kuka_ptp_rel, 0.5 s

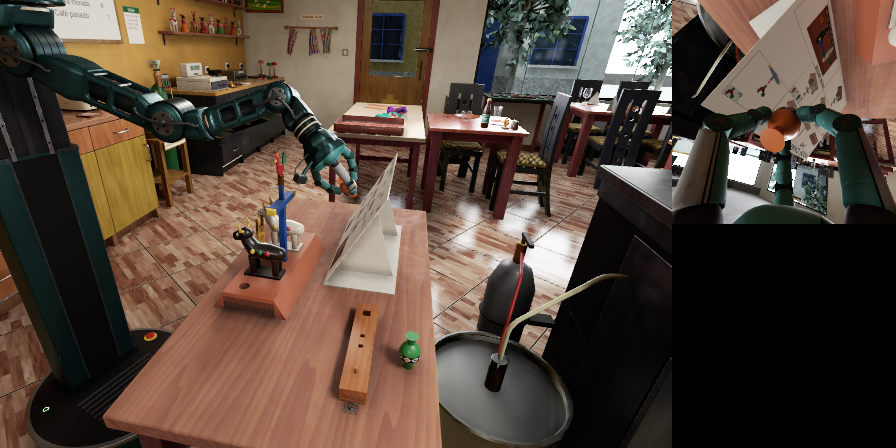R joints -21 61 49 -18 -65 -106, 743 279 258, 31 50 -81, -79 61 8, 34, tips 0 -25 152, 22 13 152, -22 13 152. Torso joints 674. Base. Camera 1115 -469 558, -42 79 -44, 88 48 3

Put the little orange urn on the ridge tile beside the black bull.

PTP_REL {A1 5.83, A2 0.34, A3 -0.69, A4 7.80, A5 -10.93, A6 25.27}
GRIP(20.0)
